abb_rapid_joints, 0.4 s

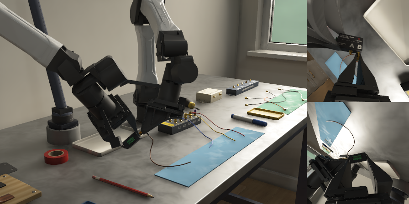R joints 49 -3 129 20 61 -98, 276 14 70, -5 68 -73, -43 -68 -60, 44. L joints 29 -4 126 45 70 69, 259 81 73, 3 -40 -91, -61 72 -34, 7. Camera 920 -605 417, -65 71 -27, 74 67 0
T_ROB_R: MoveAbsJ [48.8,-2.8,129.2,20.4,61.2,-97.8], vmax, fine, tool0;
T_ROB_R: g_MoveTo 44.5;
T_ROB_L: MoveAbsJ [28.8,-3.8,125.5,44.6,70.3,69.1], vmax, fine, tool0;
T_ROB_L: g_MoveTo 7.1;

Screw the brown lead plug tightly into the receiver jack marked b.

T_ROB_R: MoveAbsJ [48.8,-2.8,129.2,20.5,61.1,-97.8], vmax, fine, tool0;
T_ROB_R: g_MoveTo 34.5;
T_ROB_L: MoveAbsJ [21.9,-12.4,143.3,14.3,49.6,32.1], vmax, fine, tool0;
T_ROB_L: g_MoveTo 0.0;
